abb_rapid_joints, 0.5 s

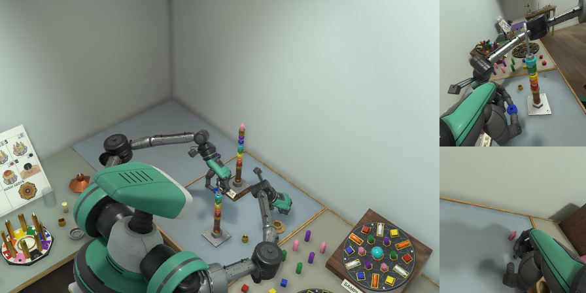R joints 99 20 -83 71 45 -76 89, 726 -67 771, 9 17 -98, 87 -50 -1, 16, tips 17 25 106, 17 68 108, 6 43 74, -9 40 66, -22 39 60. L joints 107 49 -76 97 119 -73 -17, 512 75 903, -29 -11 -95, -33 94 -1, 8, tips 18 -30 106, 18 -62 108, 6 -44 67, -9 -41 60, -21 -41 54. Torso joints 110. Base. Camera -437 -871 2257, 55 54 -64, 72 -69 4
T_ROB_R: MoveAbsJ [98.9,20.4,-83.5,71.4,45.1,-75.7,88.8], vmax, fine, tool0;
T_ROB_R: g_MoveTo 15.7;
T_ROB_R: Set_thumb [17.4,25.0,106.3];
T_ROB_R: Set_index [17.5,67.9,107.9];
T_ROB_R: Set_middle [6.4,43.4,73.7];
T_ROB_R: Set_ring [-9.5,40.4,66.1];
T_ROB_R: Set_little [-21.7,39.2,59.9];
T_ROB_L: MoveAbsJ [107.3,48.5,-76.5,97.4,119.4,-72.9,-16.8], vmax, fine, tool0;
T_ROB_L: g_MoveTo 8.0;
T_ROB_L: Set_thumb [17.7,-30.0,106.1];
T_ROB_L: Set_index [17.7,-62.5,108.3];
T_ROB_L: Set_middle [6.3,-43.6,66.7];
T_ROB_L: Set_ring [-9.5,-41.2,59.6];
T_ROB_L: Set_little [-21.2,-40.9,53.5];
Set_torso [110.1];
Set_base [0.0,0.0,0.0];

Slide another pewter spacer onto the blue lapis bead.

T_ROB_R: MoveAbsJ [98.9,20.4,-83.5,71.5,45.0,-75.7,88.8], vmax, fine, tool0;
T_ROB_R: Set_thumb [17.3,24.9,106.3];
T_ROB_R: Set_index [17.5,68.0,108.0];
T_ROB_R: Set_middle [6.4,44.0,73.7];
T_ROB_R: Set_little [-21.4,38.9,59.4];
T_ROB_L: MoveAbsJ [118.8,41.0,-71.8,89.3,128.1,-86.2,-14.8], vmax, fine, tool0;
T_ROB_L: g_MoveTo 4.8;
T_ROB_L: Set_thumb [17.5,-32.1,105.2];
T_ROB_L: Set_index [17.9,-58.6,106.8];
T_ROB_L: Set_middle [6.2,-43.6,66.6];
T_ROB_L: Set_ring [-9.6,-41.3,59.5];
T_ROB_L: Set_little [-20.9,-40.9,53.3];
